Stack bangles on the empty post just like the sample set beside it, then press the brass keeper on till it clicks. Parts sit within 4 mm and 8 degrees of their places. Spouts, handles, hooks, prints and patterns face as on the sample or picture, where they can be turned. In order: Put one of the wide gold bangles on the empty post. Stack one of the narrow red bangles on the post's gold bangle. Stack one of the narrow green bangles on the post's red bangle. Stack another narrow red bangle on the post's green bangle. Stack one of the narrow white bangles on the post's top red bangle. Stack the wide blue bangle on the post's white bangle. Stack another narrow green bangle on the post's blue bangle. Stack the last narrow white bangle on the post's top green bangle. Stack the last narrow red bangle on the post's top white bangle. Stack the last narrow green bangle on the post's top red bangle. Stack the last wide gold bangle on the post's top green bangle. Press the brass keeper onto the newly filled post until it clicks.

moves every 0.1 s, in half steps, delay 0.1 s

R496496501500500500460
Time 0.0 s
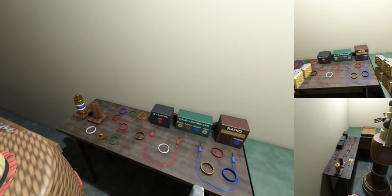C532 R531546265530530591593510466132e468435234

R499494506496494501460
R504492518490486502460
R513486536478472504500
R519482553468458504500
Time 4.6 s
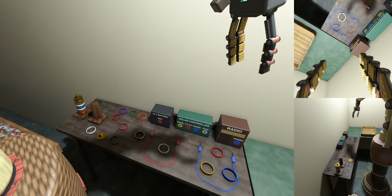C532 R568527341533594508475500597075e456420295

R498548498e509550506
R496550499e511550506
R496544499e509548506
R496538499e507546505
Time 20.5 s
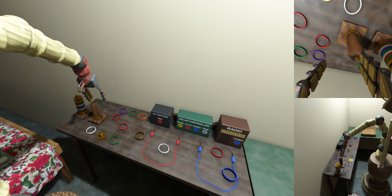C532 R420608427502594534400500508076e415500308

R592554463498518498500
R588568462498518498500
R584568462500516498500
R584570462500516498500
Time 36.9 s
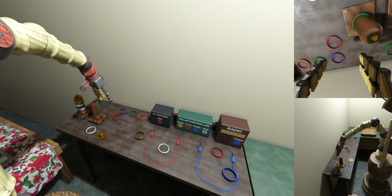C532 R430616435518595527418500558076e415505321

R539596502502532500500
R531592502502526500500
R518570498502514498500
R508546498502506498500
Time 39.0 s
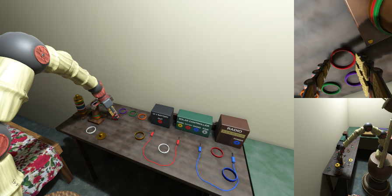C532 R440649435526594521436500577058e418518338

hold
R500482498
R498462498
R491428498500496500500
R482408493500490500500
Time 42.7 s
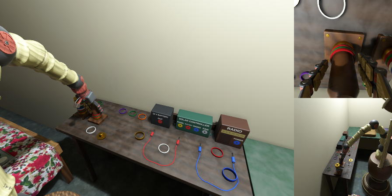C532 R409636431509594532403500526072e410509324

hold
hold
R499476496
R499452496
R500416498
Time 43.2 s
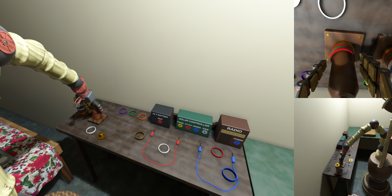C532 R409634432509594532403500525076e410508324

R503396495
R513382491500502500500
R527390480500504500500
R554414466500508500500
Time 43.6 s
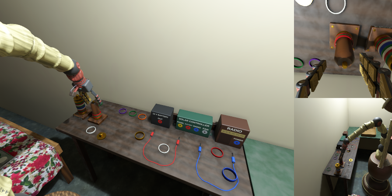C532 R410614431509594533403500526076e411503315

R580446453500512500500
R597484446498516500500
R601508443498516500500
R602524440498516500500
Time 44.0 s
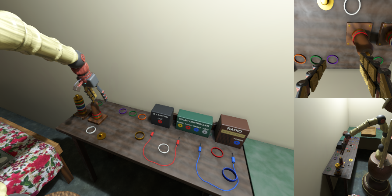C532 R426605422511594532406499534076e415499304

R602528440500516498500
R602528440500516498500
R600528441500516498500
R600530441500516498500
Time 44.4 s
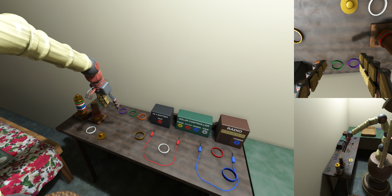C532 R446611410514594530410499544076e418498298

R600530441500516498500
R602528440498516498500
R602528440498516498500
R602530440500516498500
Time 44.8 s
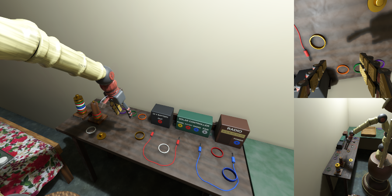C532 R467618399517594528415499553076e422498296

R600530441500516498500
R602528440500516498500
R603528442500516498500
R602530440500516498500
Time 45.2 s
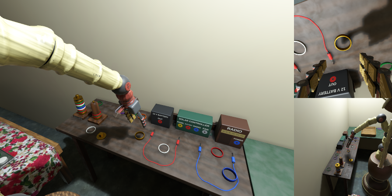C532 R487624388520595526422499562076e426499296

R603530442500516498500
R600530441498516498500
R599532443498516498500
R586540450500514498500
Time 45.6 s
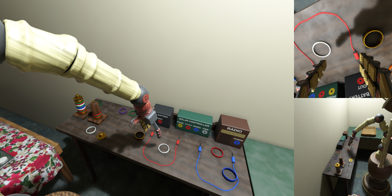C532 R507630376522595523429499570076e434501298

R569550459500512498500
R544548475
R522538487
R507518496
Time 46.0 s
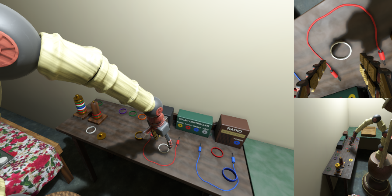C532 R519640370523595522433499574076e443505301

hold
R500496498
hold
R500498498
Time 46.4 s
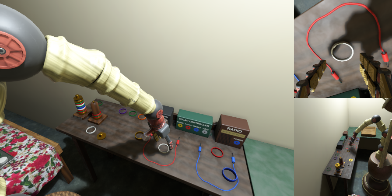C532 R519642369524595522433500575076e444506302

hold
hold
R500498498
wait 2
R500512498
R500528498
R500536498
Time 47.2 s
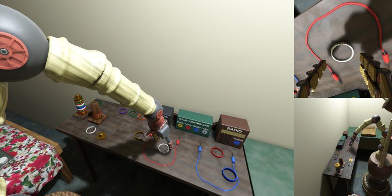C532 R519643369524595521433500575076e445506303

R502528498500500500479
R500516498
R500506498
R500500498
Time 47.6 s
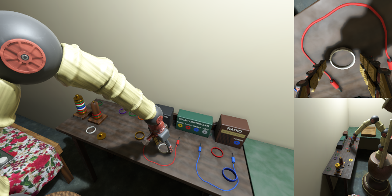C532 R520649369524595521433500575076e448509305

hold
hold
hold
hold
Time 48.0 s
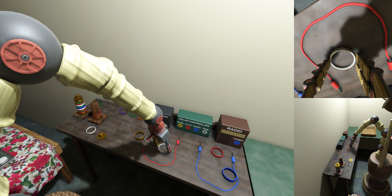C532 R520649369524595521433500575059e448509306

hold
hold
R498478498
R492456502
R472432514502494500500
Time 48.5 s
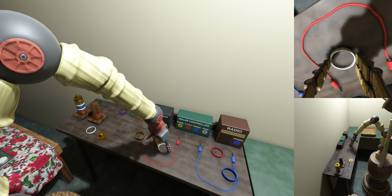C532 R519647369524595521433500575058e448509305

R448428525500488500500
R423436542500484500500
R406454552500480502500
R397464558500478502500
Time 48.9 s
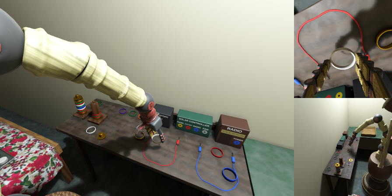C532 R508635376523594523428501569058e438503300

R395466556500476502500
R395466556500476502500
R397466556500476502500
R397468556500476502500
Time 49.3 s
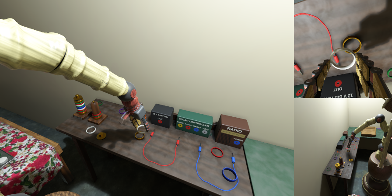C532 R487628387519595526418501557058e430501298

R397466556502476502500
R395466556502476502500
R395466556501478504500
R395468558501476504500
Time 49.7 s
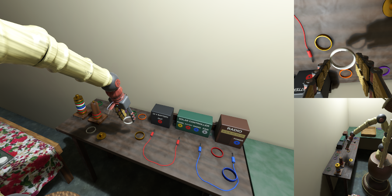C532 R467622399515594529410501543058e424499297

R397466558500476502500
R397466556500476502500
R395464556500476502500
R395468556500476502500
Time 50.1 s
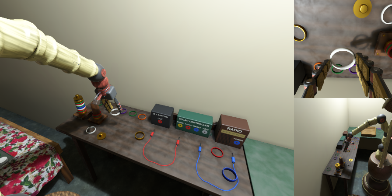C532 R446616410510595531404501528058e420499299

R397466558502476502500
R397468556502476502500
R397468556500478502500
R402474552500478502500
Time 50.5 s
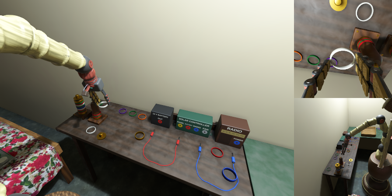C532 R426610422505595532401501512058e417499304

R413482546500480502500
R437490533502486502500
R458492523502490502500
R479494508
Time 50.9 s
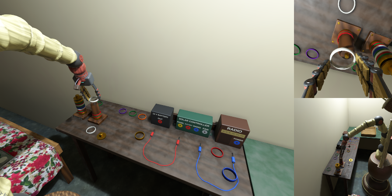C532 R410607431501595532400501501058e413500311

hold
R500496498
hold
hold
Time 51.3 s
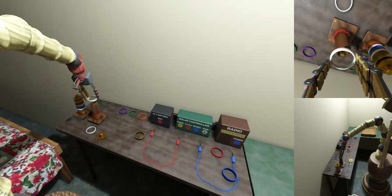C532 R409607432500595533400500499058e413501312

R502510498
R502528498
R502554498
R500570500
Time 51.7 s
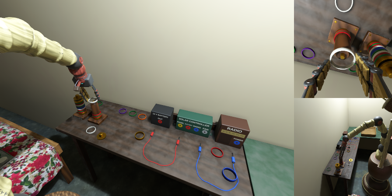C532 R409611432500595532400500499058e413501313

R500582498
R500580498
R499568496
R499550496
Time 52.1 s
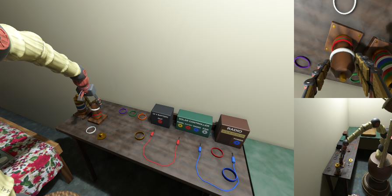C532 R409627432500595532400500499058e412505320

R499530496
R501518496500500500517
hold
hold
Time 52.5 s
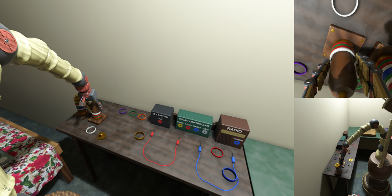C532 R409634432500595532400500499059e412508323

R500500498
hold
hold
hold
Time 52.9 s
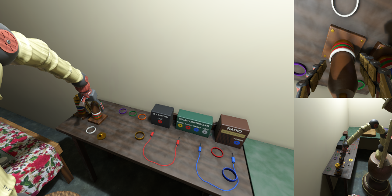C532 R409634432500595532400500499075e412508324

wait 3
R501494496
hold
hold
R500496498
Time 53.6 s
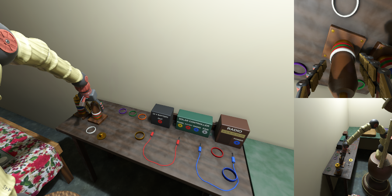C532 R409634432500595532400500499075e412508323

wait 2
R500476498
R500452498
R502416498
R505396493
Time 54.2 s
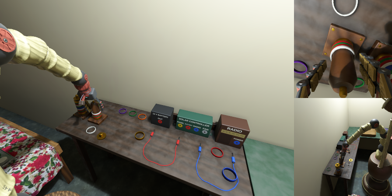C532 R409630432500595532400500499076e412507322

R520384486500504500500
R540396476500508500500
R570426461500514500500
R592462449500518500500
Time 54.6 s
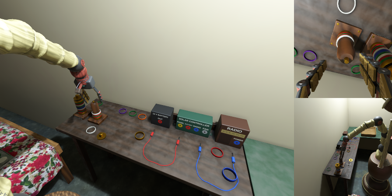C532 R412610430501594533400500502076e414501311

R605492444500520500500
R607508442500522500500
R607514442500522498500
R606516440500522498500
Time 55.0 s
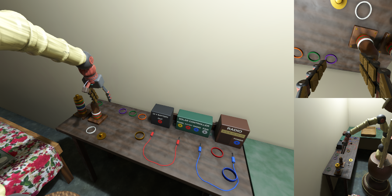C532 R432606420504594533401499515076e417498302

R606516440500520498500
R608516439500520498500
R608516441500522498500
R608518441500522498500
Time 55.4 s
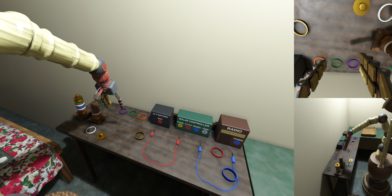C532 R453610408509594532404499528076e420497296

R606518440500522498500
R606518440500522498500
R606516440500522498500
R608516441500522498500
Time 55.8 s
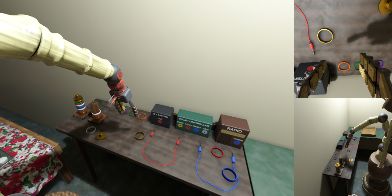C532 R474613397513594531409499542076e423498294

R608518439500522498500
R608518439500522498500
R606518440500522498500
R607516442499522496500
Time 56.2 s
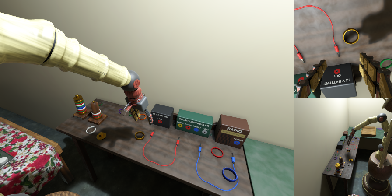C532 R495617386517594529416499555076e428498294

R608516441499520496500
R608518439500520498500
R608518439500522498500
R608516439500522498500
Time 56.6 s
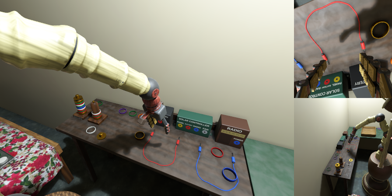C532 R516621374522594526425499566076e436500296

R608516441500522498500
R607516442500522498500
R607518442499522496500
R607516442499522496500
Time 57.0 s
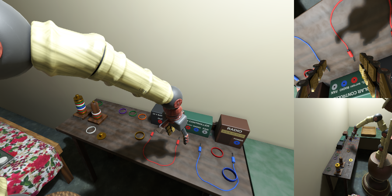C532 R537624363525594523435499576075e447503297

R608516439500522498500
R608516439500522498500
R606518440499522496500
R605518442499522496500
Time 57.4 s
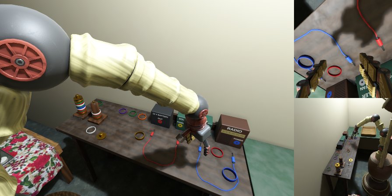C532 R559628351528594519447499585076e459508298

R605516442500522498500
R603520444500520498500
R592532451499518496500
R573542459499514496500
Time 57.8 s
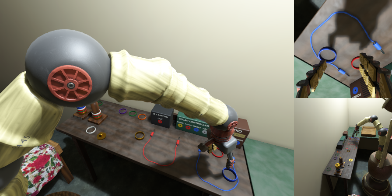C532 R580632340531594514460499592076e473515298

R546542474500510498500
R522534487
R505518497
hold
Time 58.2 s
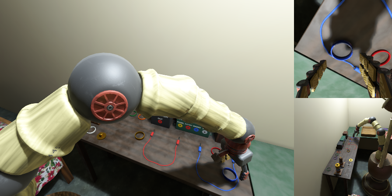C532 R591640334532594512467499594076e482522298

hold
hold
hold
hold
hold
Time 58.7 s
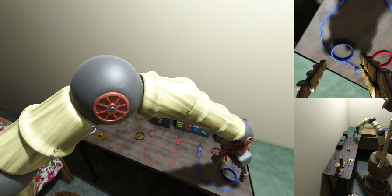C532 R591641334533594512467500594075e482523298

R494496501
hold
hold
R498498500
hold
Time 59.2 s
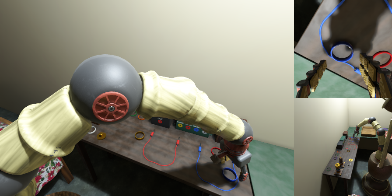C532 R591641334533594512467500594076e482522298

hold
R498510498
R498524498
R498532498
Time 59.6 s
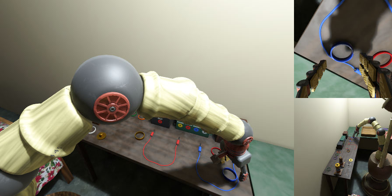C532 R591642334533594512467500594076e482523298

R498526500500502498480
R498516498
R496508499
hold
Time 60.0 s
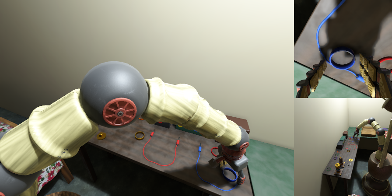C532 R591648334533594511468500595076e484525299

hold
hold
R498496500
hold
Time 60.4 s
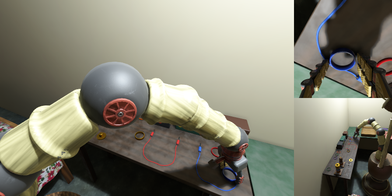C532 R591649334533594511468500595061e484525299

hold
R498496500
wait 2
R496476501500498500500
R491456504
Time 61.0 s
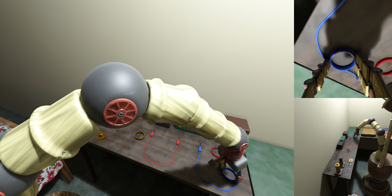C532 R591649334533594511468500595058e485526299

R472434514500494500500
R448432525500490500500
R424444540500486500500
R406464550500482500500
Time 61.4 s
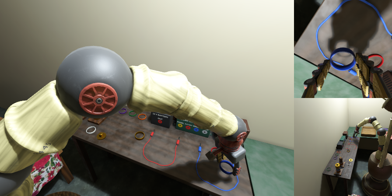C532 R584637338533593513463500593058e478519298

R397478554500480500500
R395478556500480502500
R395478554500480502500
R395478556500480502500
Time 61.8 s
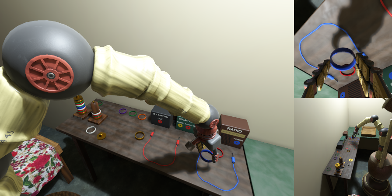C532 R564633348531593517451500587058e465512298

R395478554500480502500
R395478554500480502500
R397480554500478502500
R397480556500478502500
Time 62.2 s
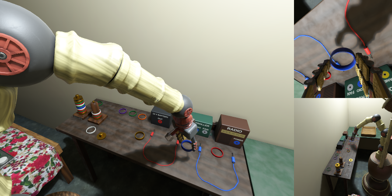C532 R544629359529593521440501580058e452506298

R397480556500480502500
R395478556500480502500
R395478554500480502500
R397478554500478502500
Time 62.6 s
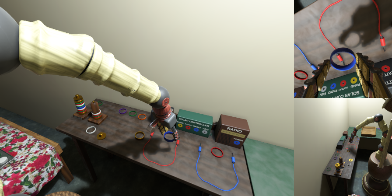C532 R523625371525594525429501570058e441502297

R397480554502478502500
R397478554502478502500
R397478554500480502500
R397478556500480502500
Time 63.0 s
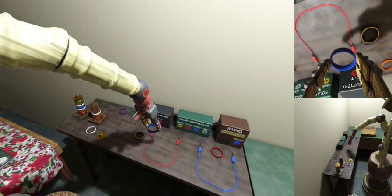C532 R502622381522593528419501559058e431500295

R397480556500480502500
R397480554500478502500
R397478554500478502500
R397478554503478504500
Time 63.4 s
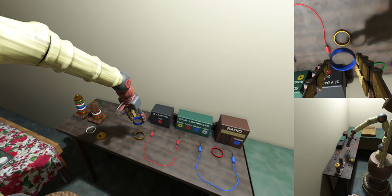C532 R482618392518594530412501547058e425499294

R397476554503480504500
R397476554502480502500
R397476556500480502500
R397480554500478502500
